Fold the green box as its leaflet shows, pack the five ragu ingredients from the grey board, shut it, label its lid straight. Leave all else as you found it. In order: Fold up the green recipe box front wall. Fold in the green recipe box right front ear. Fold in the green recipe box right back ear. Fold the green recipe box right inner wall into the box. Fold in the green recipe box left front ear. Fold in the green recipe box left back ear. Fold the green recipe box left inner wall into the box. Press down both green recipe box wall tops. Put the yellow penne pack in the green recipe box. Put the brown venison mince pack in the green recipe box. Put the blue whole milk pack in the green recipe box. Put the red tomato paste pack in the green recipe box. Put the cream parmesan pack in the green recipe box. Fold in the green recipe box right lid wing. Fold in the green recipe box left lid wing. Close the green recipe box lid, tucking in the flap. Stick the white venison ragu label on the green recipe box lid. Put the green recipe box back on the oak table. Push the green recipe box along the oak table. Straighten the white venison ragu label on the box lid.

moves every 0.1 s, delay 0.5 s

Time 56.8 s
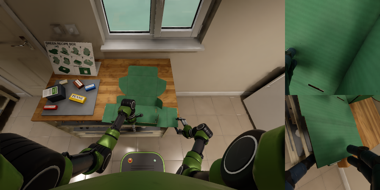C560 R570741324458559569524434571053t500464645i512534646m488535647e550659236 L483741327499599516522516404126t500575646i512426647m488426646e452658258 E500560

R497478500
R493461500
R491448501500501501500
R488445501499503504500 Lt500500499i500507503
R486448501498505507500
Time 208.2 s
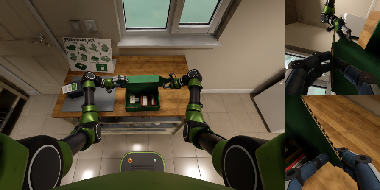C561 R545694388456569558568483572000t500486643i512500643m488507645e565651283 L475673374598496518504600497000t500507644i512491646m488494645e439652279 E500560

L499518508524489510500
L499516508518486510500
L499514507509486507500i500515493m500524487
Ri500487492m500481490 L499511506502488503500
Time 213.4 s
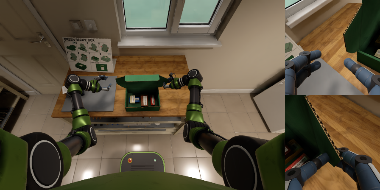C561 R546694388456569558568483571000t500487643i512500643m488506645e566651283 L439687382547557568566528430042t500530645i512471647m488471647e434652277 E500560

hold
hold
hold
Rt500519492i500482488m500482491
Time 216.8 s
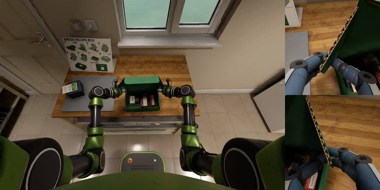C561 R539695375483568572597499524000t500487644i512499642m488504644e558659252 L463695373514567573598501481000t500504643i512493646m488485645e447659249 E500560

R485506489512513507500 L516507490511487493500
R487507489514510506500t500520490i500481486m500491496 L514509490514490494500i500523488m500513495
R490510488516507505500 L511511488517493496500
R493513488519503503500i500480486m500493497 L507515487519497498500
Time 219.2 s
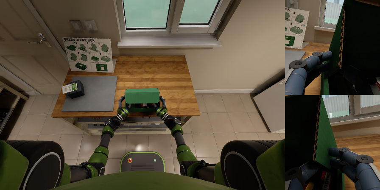C561 R532709364486498599599506515000t500486644i512501642m488501643e558659242 L471709362510498599599494490000t500507644i512491647m488489645e447659240 E500560

Lt500509500i500492500m500492501
Lt500519501i500483500m500483502
Rm500496499 Lt500523501i500478500m500479501
Lt500518501i500483500m500484501
Li500491500m500493500
Lm500499500
hold
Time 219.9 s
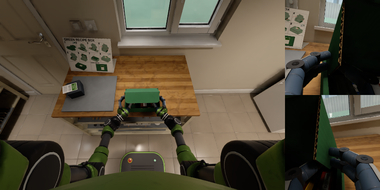C561 R532709364485498599599506515000t500487644i512500642m488501643e558659242 L471709362510498599599494490011t500513644i512485646m488483645e447659240 E500560

Lt500501500
hold
L500499492500499500500
L499500476500497500500
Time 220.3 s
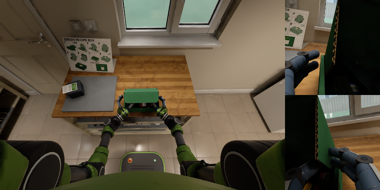C561 R532709364485498599599505515000t500487644i512500642m488502644e558659242 L471709362510497599599495490050t500534645i512467647m488466646e447659240 E500560

L499500457500497501500
L500498439502497504500
L504493433505501509500
L511484437509505518500
L517478447513510525500
L520474456515512530500
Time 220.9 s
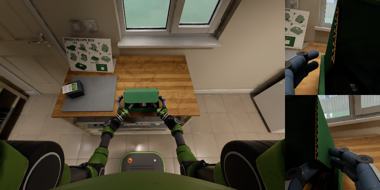C561 R532709363485498599599505515000t500487644i512500642m488502644e558659242 L471709357508498600600495492050t500534645i512467647m488466646e447659234 E500560

L521474462516513532500
L521475466516513532500
L522476470517514531500
L523476476518515530500
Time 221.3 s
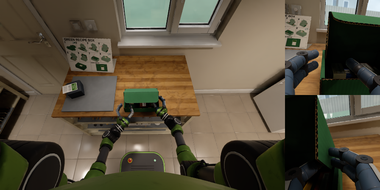C561 R532709364485498599599505515000t500487644i512500642m488502644e558659242 L473707339511493599599507490050t500534645i512467647m488466646e446655216 E500560

L525477481520516529500
Ri500478484m500496499 L526478486520517528500
L526480488521517527500
L526482490521518527500
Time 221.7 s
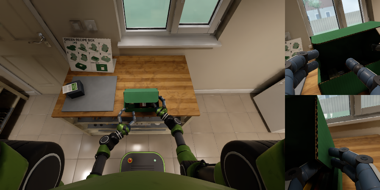C561 R532709364485498599599505515000t500487644i512500642m488502644e558659242 L481697326531483594586547480050t500534645i512467647m488466646e446651205 E500560

L525484492521518526500
L525486494521519526500
L523488495521519525500
L522490496522519525500
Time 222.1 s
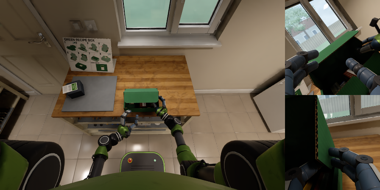C561 R532709364485498599599505515000t500487644i512500642m488502644e558659242 L490690320553477581562576480050t500534645i512467647m488466646e446649202 E500560

L520492498522520525500
L519495499521520525500
L516496501521520525500
L514497502521519525500
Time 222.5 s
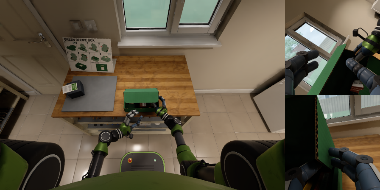C561 R532709364485498599599505515000t500487644i512500642m488503644e558659242 L498686318572478565538592489050t500534645i512467647m488466646e444650204 E500560

L511498504521519526500
L509499506521519526500
L507499509521519526500
L505499512521518526500
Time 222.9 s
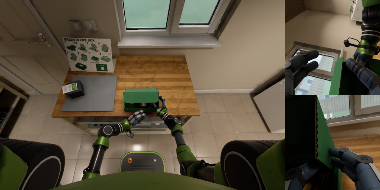C561 R532709364485498599599505515000t500487644i512500642m488503644e558659242 L505683317591490541507599509050t500534645i512467647m488466646e443652209 E500560

L502498515521517527500
L499497517520517527500
L497496519520516528500
L494494522520516529500
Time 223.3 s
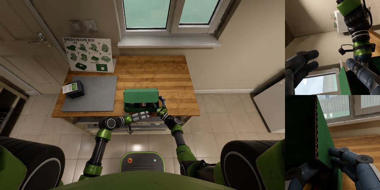C561 R532709364485498599599506515000t500487644i512500642m488503644e558659242 L509684318597510520483593533050t500534645i512467647m488466646e442655216 E500560

L492492524520515529500
L490489526520514530500
L489487527520513530500
L489484529520512530500
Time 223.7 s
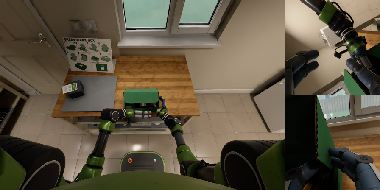C561 R532709364485498599599506515000t500487644i512500642m488503644e558659242 L509684322594533508468578555050t500534645i512467647m488466646e443657226 E500560

L488482529519512531500
L489479529519511531500
L491476529519511532500
L494475527518511532500
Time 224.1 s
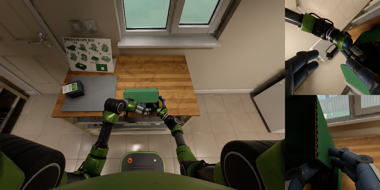C561 R532709364485498599599506515000t500487644i512500642m488503644e558659242 L506682331577564504458547577050t500534645i512467647m488466646e445659236 E500560

L500478525518512531500
L508483520517514531500
L517491516516516530500
L525497512516518529500
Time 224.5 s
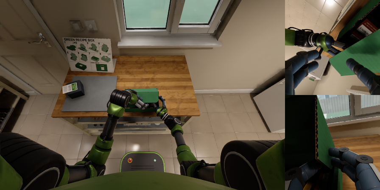C561 R532709364485498599599506515000t500487644i512500642m488503644e558659242 L502677340556583510457518589050t500534645i512467647m488466646e448659246 E500560

L529506508514518527500
L528517504513516523500
L522524502512513518500
L513528501512508511500
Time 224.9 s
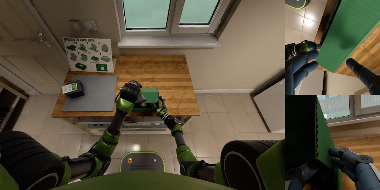C561 R532709363485498599599506515000t500487644i512500642m488503645e558659242 L502671348526594521470487594050t500534645i512467647m488466646e453659254 E500560

L505527501513504505500
L501526501514501501500
Ri500477483m500496499 L499525502512500500500
L499522504508500499500
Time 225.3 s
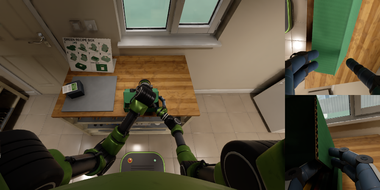C561 R531709363485498599599506515000t500487644i512500642m488503645e558659242 L511675351502594534497466594050t500534645i512467647m488466646e457658255 E500560

L499520507503500500500
L499517510497500499500
L499515512491500500500
L499512514486500499500
